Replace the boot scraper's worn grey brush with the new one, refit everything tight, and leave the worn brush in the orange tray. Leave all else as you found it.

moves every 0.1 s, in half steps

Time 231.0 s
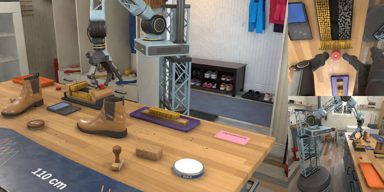C517 R443599625501600500574500567042t500466676i530611668m500531678r470615665e442458716

R501500501501600501500i500513490r500508493
R501498501501602501500r500504496
R500500500500602500500i500505496r500504496
R500498500500602500500r500503497
R500500500501602501500
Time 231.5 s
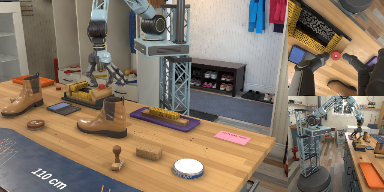C517 R443599625500600499600500490041t500467676i530624658m500531678r470620661e454452711

R501500501501602501500
R501500501501602501500r500503497
R499500501500602500500r500503497
R499500501500602500500r500503497
R501498501501602501500r500503497
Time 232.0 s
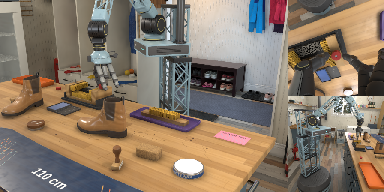C517 R443599625500600499543499410041t500467676i530624657m500531678r470617664e465449705

R501498501501602501500
R501500499501604501500r500505496
R499502501501606501500r500506495
R500500500501606501500r500505496e554498473
R501500501501606501500r500505496
